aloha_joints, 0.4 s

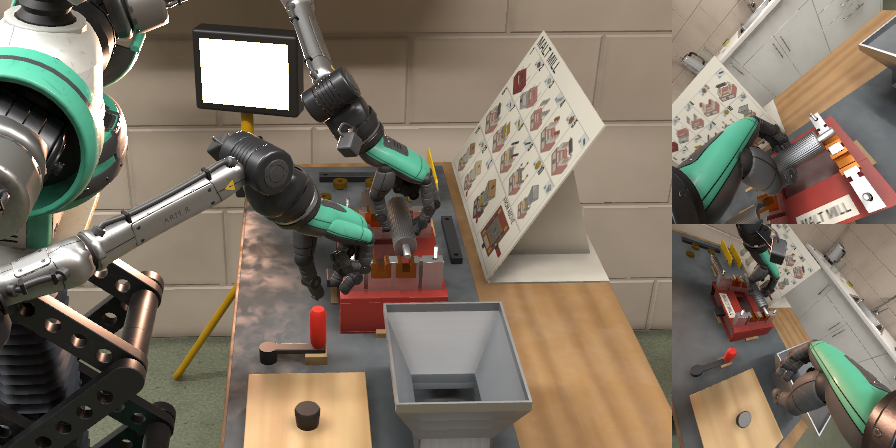R joints -26 82 43 132 89 -63 3, 415 -270 202, 0 0 -100, 82 57 0, 18, tips 15 31 124, 23 63 125, 6 64 125, -10 40 66, -21 39 60. L joints 115 22 -113 104 62 -69 93, 528 -3 134, -1 2 -100, -100 -2 1, 26, tips 15 -25 124, 24 -66 125, 7 -67 125, -10 -43 56, -22 -42 51. Torso joints 214. Base. Camera 385 -1299 858, 3 87 -49, 100 -4 0
[2.010, 0.375, -1.971, 1.816, 1.083, -1.202, 1.615, 0.27, 0.015, -0.025, 0.124, 0.024, -0.066, 0.125, 0.007, -0.067, 0.125, -0.010, -0.043, 0.056, -0.022, -0.042, 0.051, -0.447, 1.433, 0.746, 2.306, 1.547, -1.102, 0.053, 0.19, 0.015, 0.031, 0.124, 0.023, 0.063, 0.125, 0.006, 0.064, 0.125, -0.010, 0.040, 0.066, -0.021, 0.039, 0.060, 0.214, 0.000, 0.000, 0.000]

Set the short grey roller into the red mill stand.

[2.008, 0.380, -1.972, 1.820, 1.078, -1.202, 1.615, 0.12, 0.020, -0.057, 0.112, 0.021, -0.049, 0.119, 0.006, -0.054, 0.120, -0.010, -0.043, 0.056, -0.022, -0.042, 0.051, -0.447, 1.430, 0.747, 2.308, 1.545, -1.104, 0.052, 0.19, 0.015, 0.031, 0.124, 0.023, 0.063, 0.125, 0.006, 0.064, 0.125, -0.010, 0.040, 0.066, -0.022, 0.039, 0.060, 0.214, 0.000, 0.000, 0.000]
